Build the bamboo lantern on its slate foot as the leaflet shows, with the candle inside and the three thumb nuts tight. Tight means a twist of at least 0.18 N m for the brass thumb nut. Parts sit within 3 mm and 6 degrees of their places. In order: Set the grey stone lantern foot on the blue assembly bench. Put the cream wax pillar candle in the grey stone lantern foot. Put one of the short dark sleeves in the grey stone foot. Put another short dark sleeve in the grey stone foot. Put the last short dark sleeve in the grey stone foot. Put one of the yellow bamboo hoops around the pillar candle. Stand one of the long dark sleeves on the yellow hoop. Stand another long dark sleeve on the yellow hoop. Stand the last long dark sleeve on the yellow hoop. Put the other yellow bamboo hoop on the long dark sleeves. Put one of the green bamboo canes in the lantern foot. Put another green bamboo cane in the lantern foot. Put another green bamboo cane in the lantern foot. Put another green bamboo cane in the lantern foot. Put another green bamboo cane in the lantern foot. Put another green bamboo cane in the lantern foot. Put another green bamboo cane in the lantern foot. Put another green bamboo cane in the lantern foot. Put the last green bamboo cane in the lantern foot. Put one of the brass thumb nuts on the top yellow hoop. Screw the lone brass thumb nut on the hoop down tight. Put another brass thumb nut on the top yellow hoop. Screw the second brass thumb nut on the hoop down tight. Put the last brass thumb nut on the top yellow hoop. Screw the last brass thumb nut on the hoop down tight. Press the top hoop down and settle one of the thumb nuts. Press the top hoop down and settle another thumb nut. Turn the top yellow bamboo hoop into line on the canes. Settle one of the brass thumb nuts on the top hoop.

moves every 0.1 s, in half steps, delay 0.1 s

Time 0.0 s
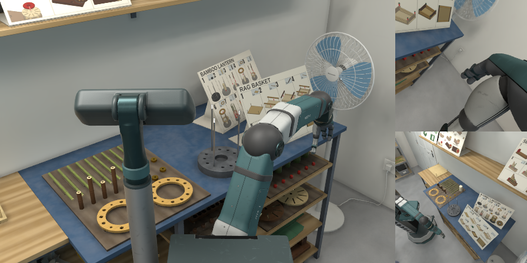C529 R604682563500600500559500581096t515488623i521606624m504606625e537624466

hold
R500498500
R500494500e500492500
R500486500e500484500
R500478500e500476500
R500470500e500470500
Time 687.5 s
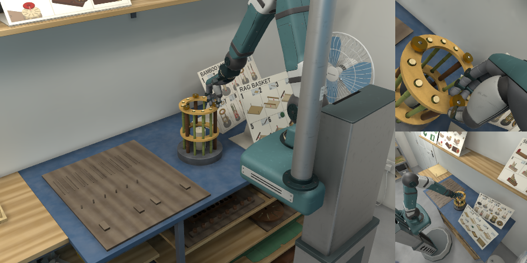C529 R512664612500600501448500585015t512530624i525558625m506563625e558544541

R502500500493522512500
R502500500493522512500
R504500500493522514500
R504500500495520514500
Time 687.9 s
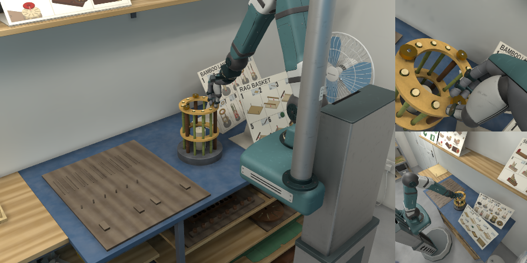C529 R511664612491599496462500592014t516531624i523557625m507563624e559544541

R502502500495520514500
R502502500495518512500
R502502500496512508500
hold
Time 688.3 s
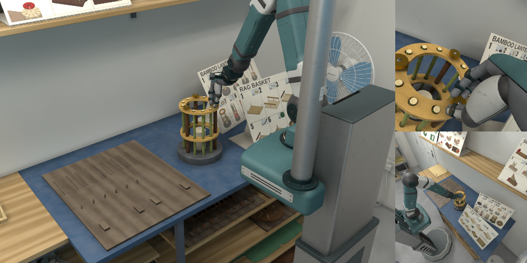C529 R511664612481598495475500597014t516531624i523556624m507563624e559544541

Rt504535484i497486494
hold
Rt502527490i498490496m499486495
R502500498t501510498i500496499m500495499
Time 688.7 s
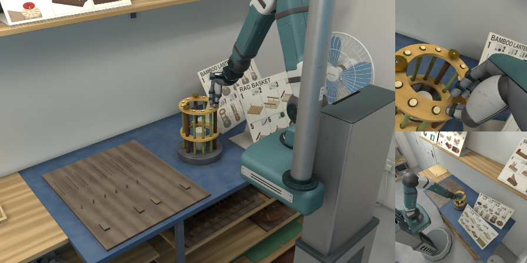C529 R511664612480598496475499597014t516531624i522557625m507563624e559544541

R502496498t500499500i501501500m500501500
R502494498t500497500i500503500m500503500
R500492498t500496499i500504499m500504499
R500492498t500492500i500512500m500509500
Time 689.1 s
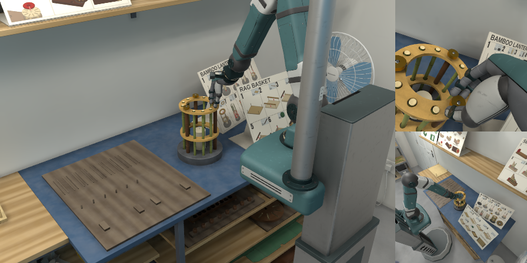C529 R512664612480598495476500597020t516528624i524560625m507566624e559544540

R500492500t499494500i500513500m500509501
Rt499497500i500508500m500504501
Rt499500500i500502500m500498501
hold
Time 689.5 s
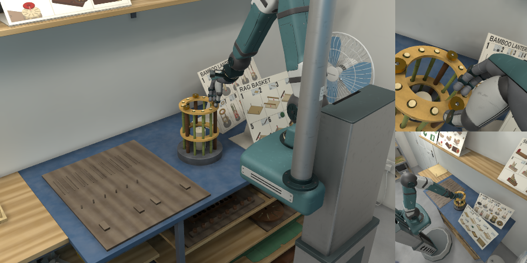C529 R512662612480598495476500597035t515522624i524572625m507574625e560543539

hold
R500500500502496498500
R500500500502492494500
R498500500504486490500
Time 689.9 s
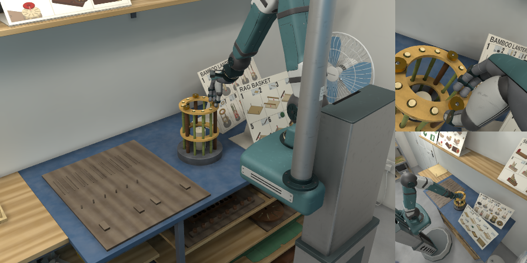C529 R512662612481598495474500597033t515523624i524571625m507571625e560543539

R498500500505482488500
R498500500507478486500
R500500500509474484500
R500500500509472482500
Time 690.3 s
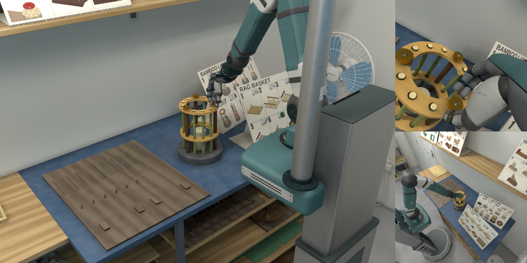C529 R512663612491600498460499592033t515523624i524571625m507571625e559543540

R500500498507472482500
R498502498507474482500
R498502498509474484500
R498506498509476486500
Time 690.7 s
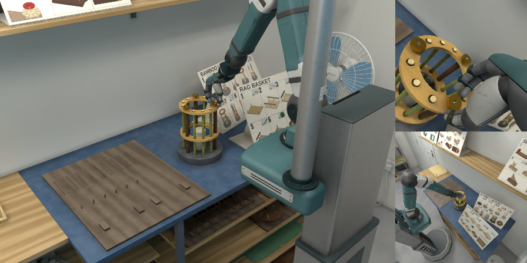C529 R512663612505600504442500582033t515523624i524571625m507571625e559543539

R496508496508480490500
R496506498506486494500
R498504498504492496500
R500502498502496498500
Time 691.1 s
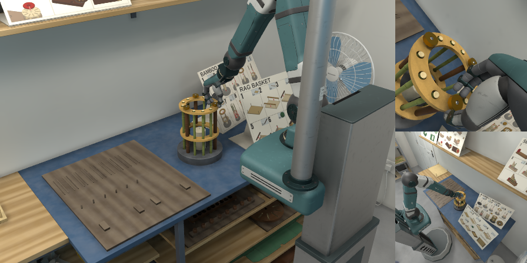C529 R512664612511599510432500574033t515523624i524571625m507571625e558544540

hold
hold
Rt500504500i500496500m500495500
hold
Ri500496500m500495500
